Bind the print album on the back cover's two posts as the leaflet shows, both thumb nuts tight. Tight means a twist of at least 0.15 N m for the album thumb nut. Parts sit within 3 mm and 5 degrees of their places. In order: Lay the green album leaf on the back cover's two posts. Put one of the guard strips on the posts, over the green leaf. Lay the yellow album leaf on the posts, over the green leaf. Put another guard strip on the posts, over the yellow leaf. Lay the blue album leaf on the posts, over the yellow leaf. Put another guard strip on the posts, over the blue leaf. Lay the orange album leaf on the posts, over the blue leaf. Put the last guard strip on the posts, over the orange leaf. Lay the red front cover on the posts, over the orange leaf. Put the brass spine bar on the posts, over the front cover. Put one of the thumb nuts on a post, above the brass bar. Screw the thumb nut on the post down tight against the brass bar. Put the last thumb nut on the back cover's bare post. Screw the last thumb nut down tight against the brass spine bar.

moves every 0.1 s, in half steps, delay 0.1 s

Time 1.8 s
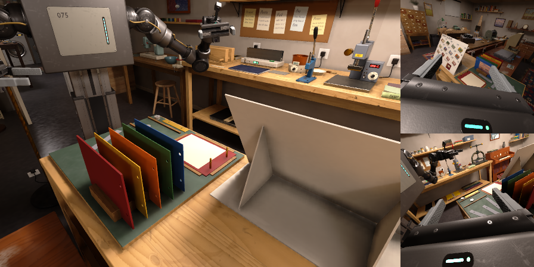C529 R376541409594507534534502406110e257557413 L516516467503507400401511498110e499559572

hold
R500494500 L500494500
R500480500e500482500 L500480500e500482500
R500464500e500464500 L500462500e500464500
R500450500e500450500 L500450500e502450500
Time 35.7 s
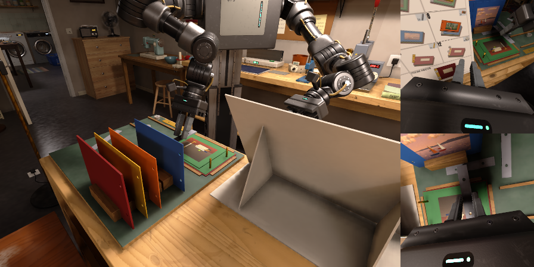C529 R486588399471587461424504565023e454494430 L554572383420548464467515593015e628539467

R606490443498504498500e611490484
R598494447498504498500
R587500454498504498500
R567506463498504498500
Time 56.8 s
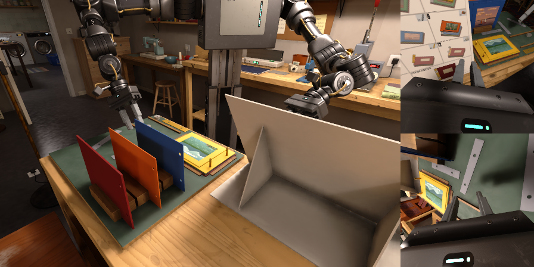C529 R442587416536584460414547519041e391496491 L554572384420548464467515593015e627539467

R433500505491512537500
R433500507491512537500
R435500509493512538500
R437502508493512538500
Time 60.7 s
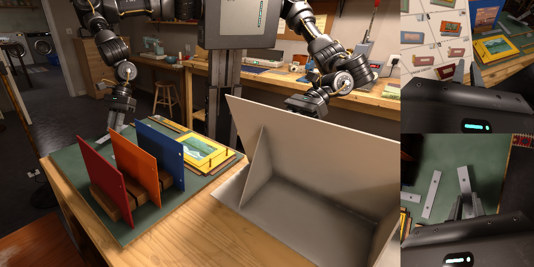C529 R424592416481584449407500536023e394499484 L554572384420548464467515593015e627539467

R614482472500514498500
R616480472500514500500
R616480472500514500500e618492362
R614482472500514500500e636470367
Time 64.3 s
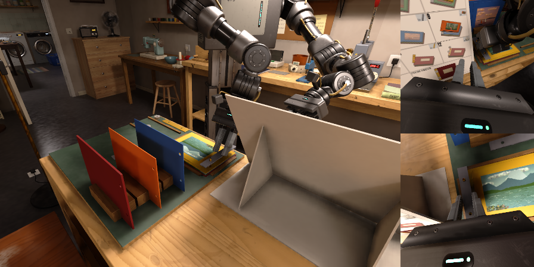C529 R515593383466584459426503568023e495496427 L555572384420548464467515593015e627539467

hold
R500502502
R498500502
R496500500
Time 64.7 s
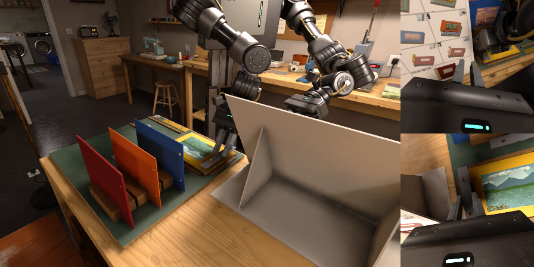C529 R515593383466584459426503568023e495497428 L555572384420548464467515593015e627539467

R498500498
R500500496
R502504498
R500506498
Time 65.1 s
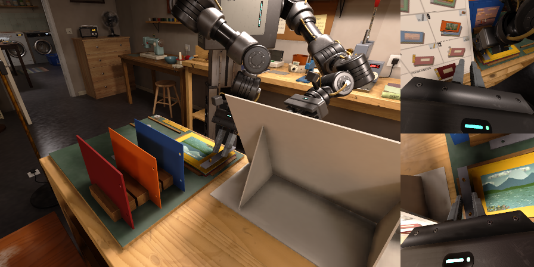C529 R515593382466585459427503568023e495497428 L555572384420548464467515593015e627539467

R500510500
R500510500
R500510502
R500508502
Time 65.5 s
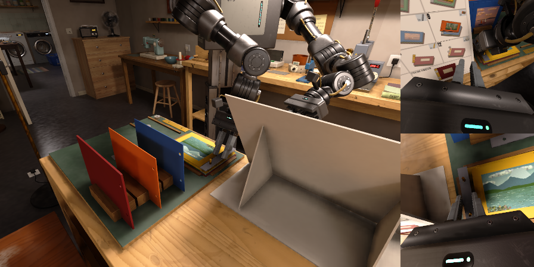C529 R515595382466584459427503568023e495498428 L555572384420548464467515593015e627539467

hold
hold
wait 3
R500500500500500500510
R500500500500500500507
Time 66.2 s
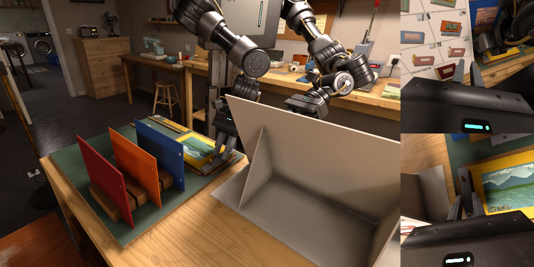C529 R515596383466584459426503568023e495499428 L555572384420548464467515593015e627539467

hold
hold
R500498500500500500503
hold
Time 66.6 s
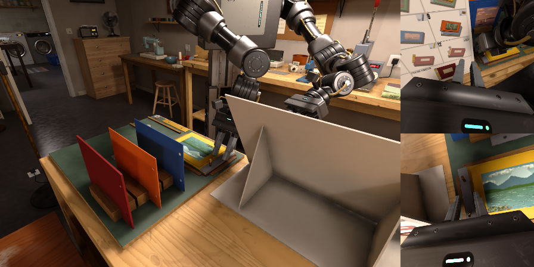C529 R515596383466584459426503568030e495499428 L555572384420548464467515593015e627539467

R498492500500500500504
R498484502
R492472501498496502500
R486462503496490502500
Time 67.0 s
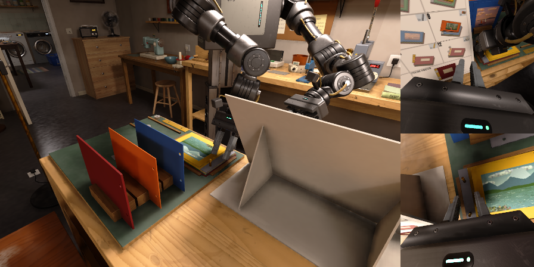C529 R515595383466584459426503568034e495498428 L555572383420548464467515593015e627539467

R472458504496482500500
R460456505494474500500
R445458506492468501496e412450498
R439462508490464501500
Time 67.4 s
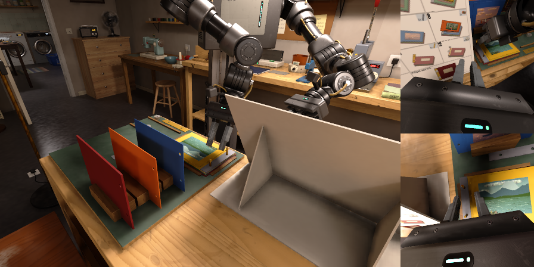C529 R510587383470583452419505559034e485491426 L555572384420548464467515593015e627539467

R439464510490462501495e379474511
R439464512490460499500e358490520
R439464510488460499500e345502535
R437464510488462499500e342508551
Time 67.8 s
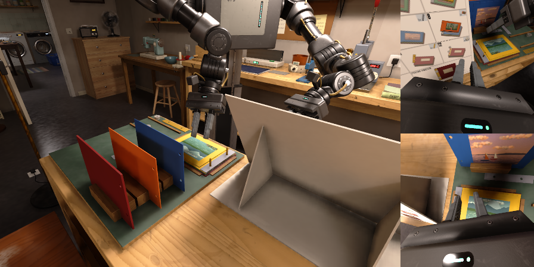C529 R499579385484579441407508536029e462484428 L555572383420548464467515593015e628539467

R437464512488462501496
R437464512488460501500
R439466512490460501500
R439468514490460501500
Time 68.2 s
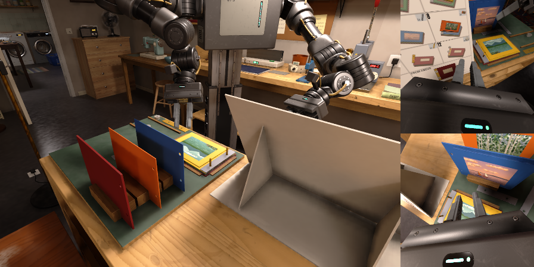C529 R486572387500574433401509509025e432485440 L554572383420548464467515593015e627539467

R439472514488458499500e367532617
R435478515488458499500e383534622
R431480515488458501500e405528620
R433480515488460501500e430514607
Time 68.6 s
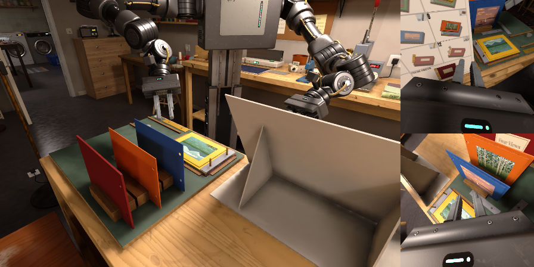C529 R474567390519569430402508482025e407490462 L555572384420548464467515593015e628539467

R435482515488460501500
R435482515488460501500
R433484517488458501500
R433484517488458499500
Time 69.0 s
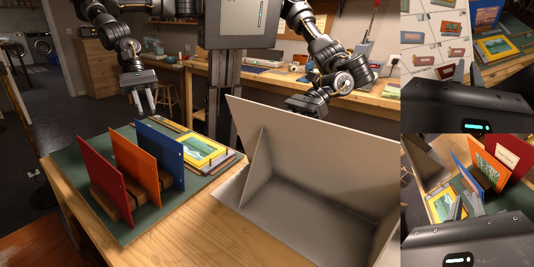C529 R462563393535564432409506459025e395492481 L555572384420548464467515593015e627539467

R439488516490462499500
R451494509490466501500
R468500502492472501500
R486508493496482500500
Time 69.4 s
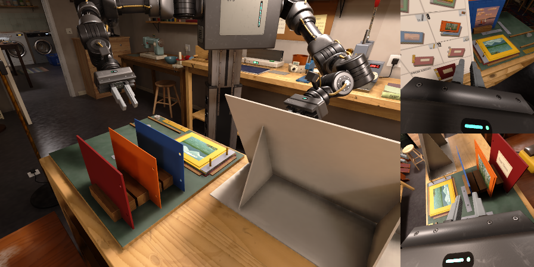C529 R448560396554559440425501434025e391493492 L554572384420548464467515593015e627539467

R501512488498490500500
R509514487
R511512491500498500500
hold
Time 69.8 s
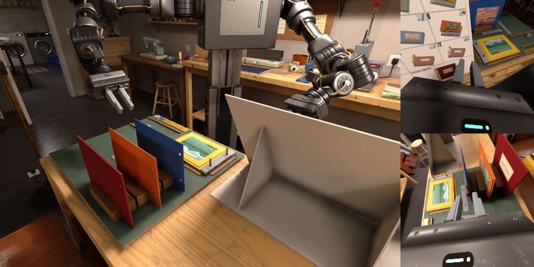C529 R447562394559558444432499427025e392493489 L554572383420548464467515593015e627539467

hold
hold
hold
hold
R509508491
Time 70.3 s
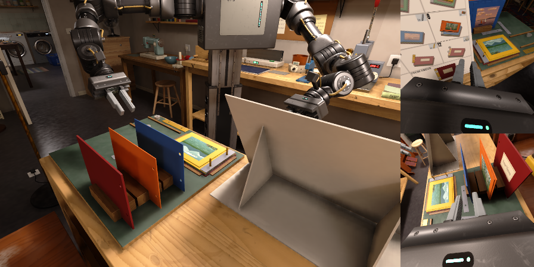C529 R447563393560557444432499427025e392493488 L554572384420548464467515593015e627539467

R520520479
R534534466
R541540459
R541540461
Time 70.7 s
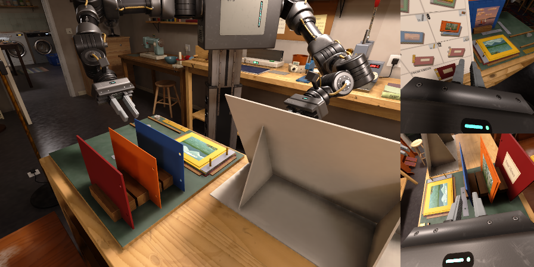C529 R452568389560557444432499427025e394494482 L554572384420548464467515593015e627539467

R534532468
R524522480
R513512487
R506506494
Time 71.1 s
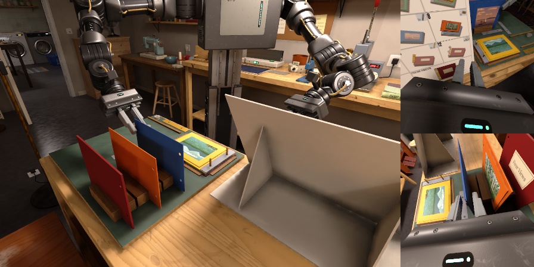C529 R458573383560557444432499427025e400497472 L555572383420548464467515593015e627539467

hold
hold
R500498500500500502475
hold
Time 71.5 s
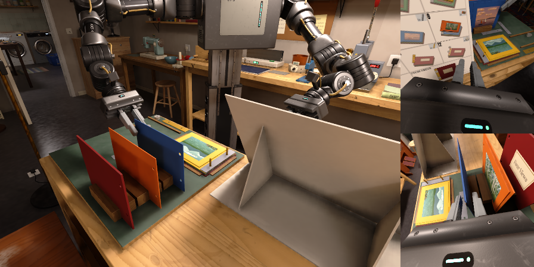C529 R459574382560557444432499427025e400497471 L554572383420548464467515593015e627539467

hold
R500500502
hold
hold
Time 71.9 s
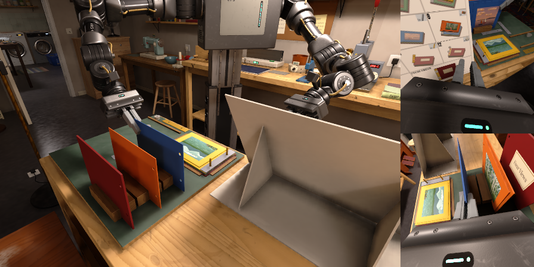C529 R459574382559558444432498427004e400497471 L555572384420548464467515593015e627539467

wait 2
R500492500
R500482500
R500468500500500498500
R502458502502500496500
R506454504506500494500e493476508
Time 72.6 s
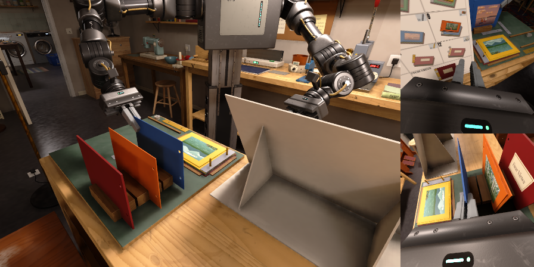C529 R458571382559558444432499427004e400496472 L554572383420548464467515593015e627539467

R509458509511500489500e496478506
R513468513519502483500e498486506
R515482519526502478500
R517490519528500476500
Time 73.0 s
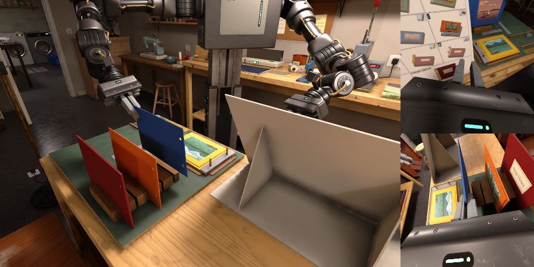C529 R459564383562558447432507427004e399492474 L554572383420548464467515593015e627539467

R517494519530500474500
R519494519530500474500
R521492520532502472500
R521492522532502472500
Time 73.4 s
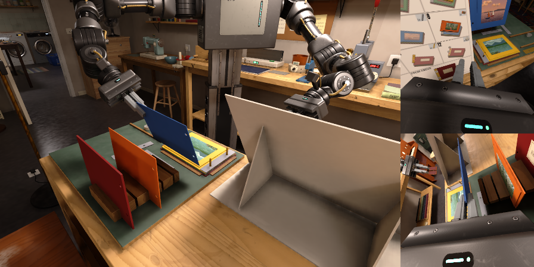C529 R463562387571556458435532431004e399493473 L554572383420548464467515593015e627539467

R519494521532502474500
R517492519530500474500
R517494519530500474500
R519494519530502472500
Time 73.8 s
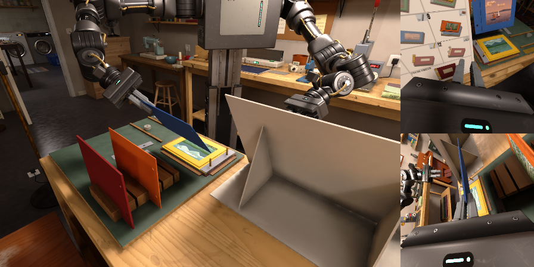C529 R467561392582549470443560443004e400494471 L554572384420548464467515593015e627539467

R519498519532502474500
R519506519532502474500
R519514519532502474500
R519526519534504476500
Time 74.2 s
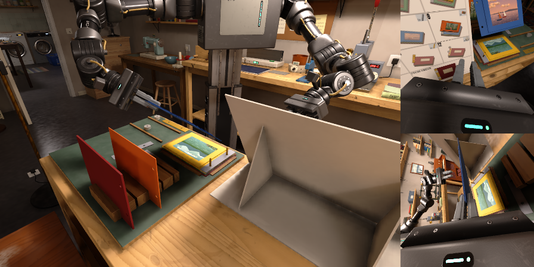C529 R470560395590539479456580459004e401498470 L555572384420548464467515593015e627539467

R519532517534504478500
R519538517534504478500
R519538517534506476500
R519538517534506476500
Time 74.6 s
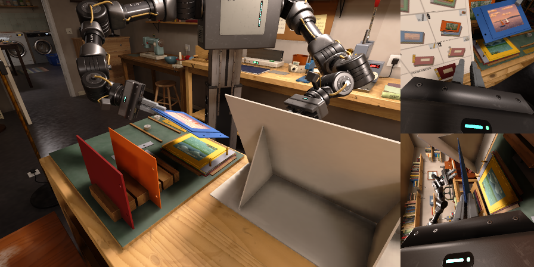C529 R474566399595529485469593481004e404506468 L554572383420548464467515593015e627539467

R519540517532504478500
R517542515527504482500
R513542511523504486500
R507540509517502489500
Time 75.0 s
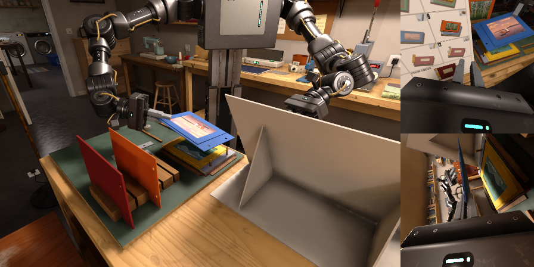C529 R478574402598518487482598502004e407517468 L554572384420548464467515593015e627539467

R506536506509502493500
R502528502504502496500
R502518500
hold
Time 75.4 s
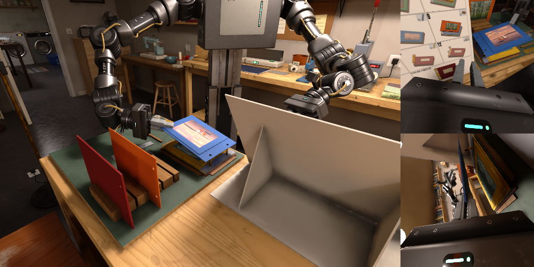C529 R479581403598514487488599511004e410525468 L554572383420548464467515593015e627539467

R502502500
hold
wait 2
R500500502
R500500502498498498500
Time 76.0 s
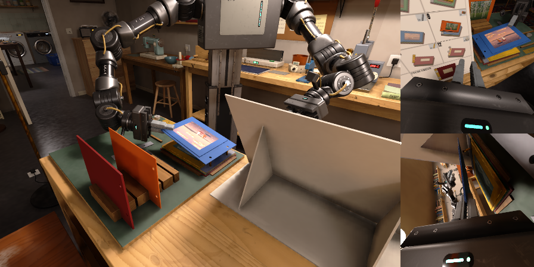C529 R479583403598513486488599511004e411526468 L554572383420548464467515593015e627539467

hold
R502502502
R500504502
R500506502502500500500
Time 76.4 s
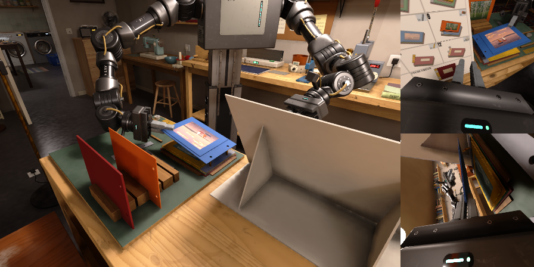C529 R479583403598513487489599510004e411527468 L554572383420548464467515593015e627539467

R500508500502500502500
R502510498504500504500
R502508498506500506500
R504500496509500509500
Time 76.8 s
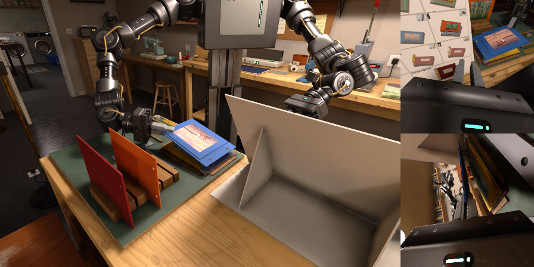C529 R479585403598515487487598512004e412527468 L554572384420548464467515593015e627539467

R504494496511500511500
R504492498507500511500
R502496500504500506500
hold
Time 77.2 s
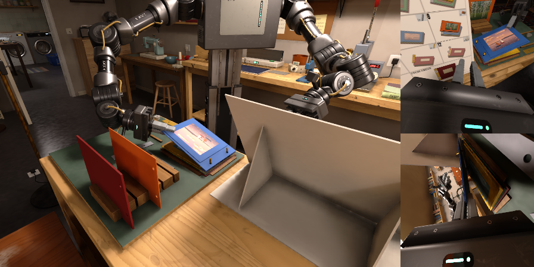C529 R480585403597522489480596518004e411522466 L554572384420548464467515593015e627539467

hold
R500498500
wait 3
R500502502500500502500
R500504502498502504510
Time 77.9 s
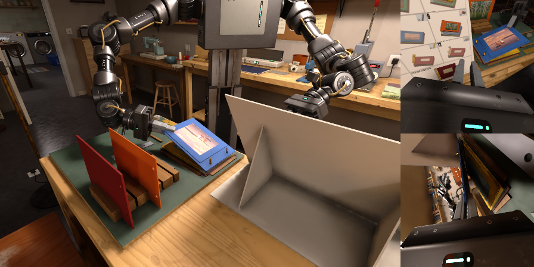C529 R480585403597523489480596518004e411522466 L554572384420548464467515593015e627539467

R500506504497502508508
R500508504495504514519
R502508506495504518500
R499512508493506520517e486464501
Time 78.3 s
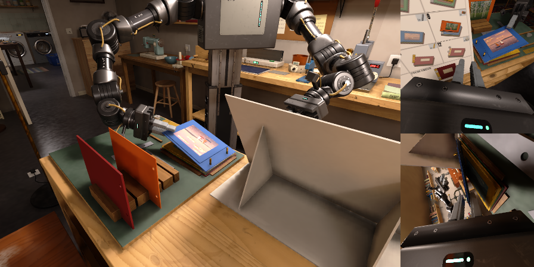C529 R480586403595527487475595517016e409520466 L554572384420548464467515593015e627539467

R499514510492506522500
R497512508492506522510
R495510508495506518500
R491508511495506516500
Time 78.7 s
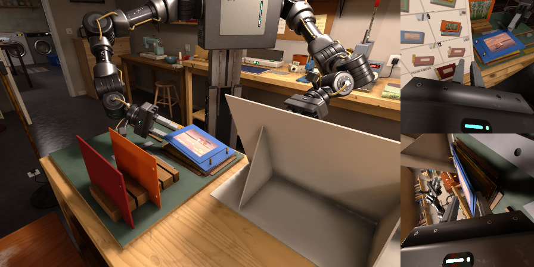C529 R480588405590539481463592513044e407513466 L554572384420548464467515593015e627539467

R485506515495504512500
R479502519497502510500
R470496522499502508500
R466488524501502510500
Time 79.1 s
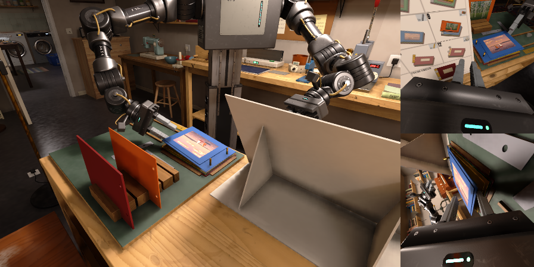C529 R477590407586547477455589512043e404510469 L555572383420548464467515593015e627539467

R462484521503506518500
R465484518504510524500
R467490508504514530500
R472496498502518532497
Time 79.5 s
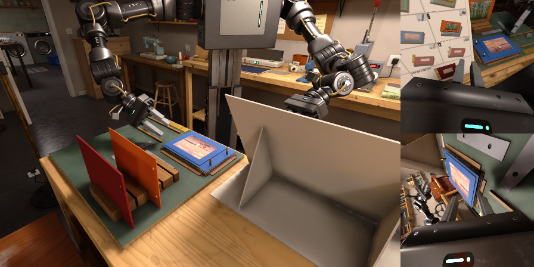C529 R470587411579556475446583515043e399504475 L554572384420548464467515593015e627539467

R475500488502522534500
R475502484500524534500
R475502484500526534500
R475504486499526536500
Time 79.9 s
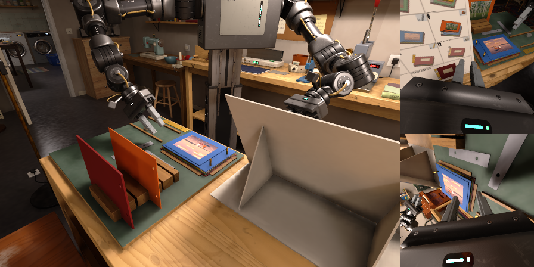C529 R464587410560572466432569525040e397499478 L554572384420548464467515593015e627539467

R475502486499526536500
R475502484500524534497
R475502486502524534500
R475502486502526534500
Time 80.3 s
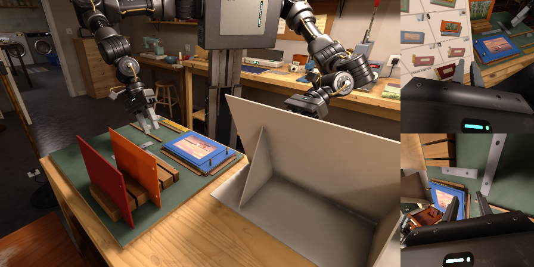C529 R459587407534583457423551538040e398498476 L554572384420548464467515593015e627539467

R475502486499526536500e532492448
R475500488499526536500e536488440
R473500488499526536500
R473500488501526536500
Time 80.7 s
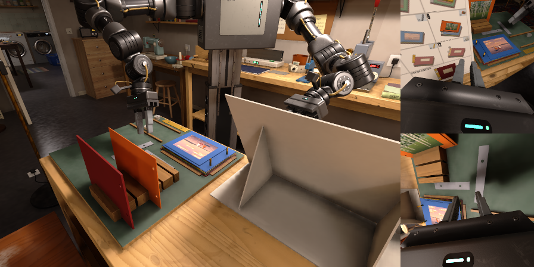C529 R454588404506588454421533551037e403496467 L554572384420548464467515593015e627539467

R473498488501526536497
R475498490502526534500
R475502490500524532500
R476508492500522530500
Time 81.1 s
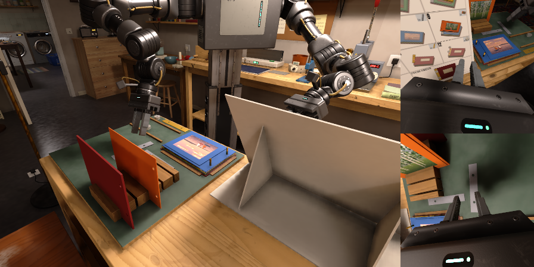C529 R449587402478587455425514565034e414496454 L554572383420548464467515593015e627539467

R482516495500518526500e574508443
R488520497501514520500e565508455
R492520497501508512500e544504471
R496518502e521500485
